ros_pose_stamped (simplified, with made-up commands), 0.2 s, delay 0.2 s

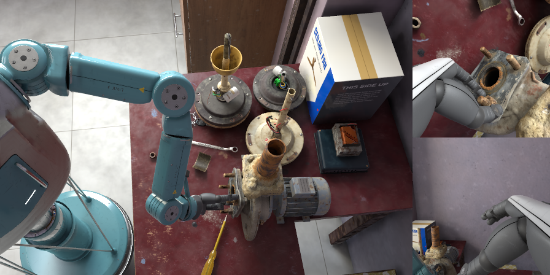R 425 -83 556, -12 79 -60, 81 43 40, 96, tips 15 -12 123, 21 106 124, 4 106 125. L 496 380 147, 73 67 -14, 25 -6 97, 14, tips 28 -28 124, 15 -69 125, 6 -45 65. Camera 633 92 1256, -26 32 -91, 78 63 0
right_pose: {position: {x: 0.4246, y: -0.0834, z: 0.5557}, orientation: {x: -0.385, y: -0.807, z: -0.370, w: 0.253}}
right_gripper: {position: 0.0960}
right_thumb: {thumb_x: 0.0150, thumb_y: -0.0120, thumb_z: 0.1231}
right_index: {index_x: 0.0212, index_y: 0.1056, index_z: 0.1243}
right_middle: {middle_x: 0.0040, middle_y: 0.1063, middle_z: 0.1253}
left_pose: {position: {x: 0.4957, y: 0.3803, z: 0.1469}, orientation: {x: 0.376, y: 0.656, z: 0.623, w: 0.198}}
left_gripper: {position: 0.0139}
left_thumb: {thumb_x: 0.0279, thumb_y: -0.0282, thumb_z: 0.1236}
left_index: {index_x: 0.0150, index_y: -0.0688, index_z: 0.1251}
left_middle: {middle_x: 0.0064, middle_y: -0.0453, middle_z: 0.0647}

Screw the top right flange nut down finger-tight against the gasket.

right_pose: {position: {x: 0.4247, y: -0.0833, z: 0.5556}, orientation: {x: -0.385, y: -0.807, z: -0.370, w: 0.253}}
left_pose: {position: {x: 0.4927, y: 0.3796, z: 0.1469}, orientation: {x: 0.376, y: 0.656, z: 0.623, w: 0.198}}
left_gripper: {position: 0.0222}
left_thumb: {thumb_x: 0.0158, thumb_y: -0.0221, thumb_z: 0.1240}
left_index: {index_x: 0.0150, index_y: -0.0746, index_z: 0.1250}
left_middle: {middle_x: 0.0064, middle_y: -0.0437, middle_z: 0.0732}
